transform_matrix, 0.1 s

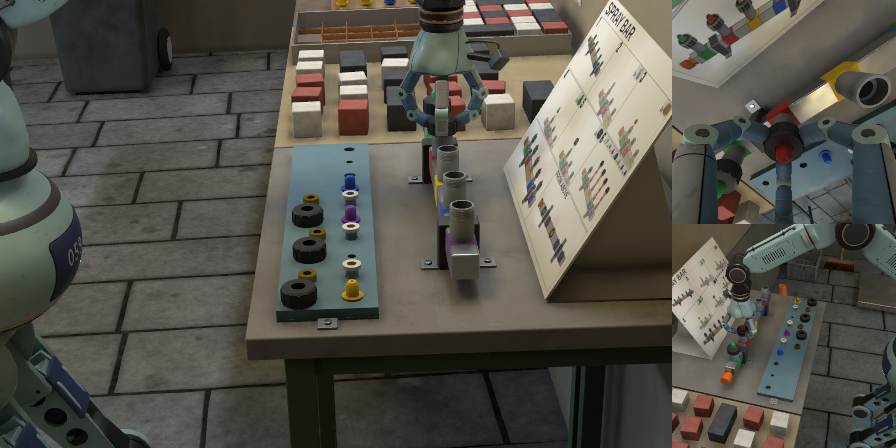R 595 108 99, 1 1 -100, -91 -40 -1, 37, tips 0 -26 132, 22 14 132, -23 13 132. Base. Camera 447 -1407 647, -1 91 -41, 100 -1 -4
matrix: 0.404 -0.915 0.006 0.595 -0.915 -0.404 0.005 0.108 -0.003 -0.007 -1.000 0.099; gripper: 0.037; thumb: 0.000 -0.026 0.132; index: 0.022 0.014 0.132; middle: -0.023 0.013 0.132
base: 0.000 0.000 0.000

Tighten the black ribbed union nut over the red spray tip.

matrix: 0.490 -0.872 0.005 0.595 -0.872 -0.490 0.006 0.108 -0.003 -0.007 -1.000 0.100; gripper: 0.042; thumb: 0.000 -0.030 0.132; index: 0.025 0.015 0.132; middle: -0.025 0.015 0.132
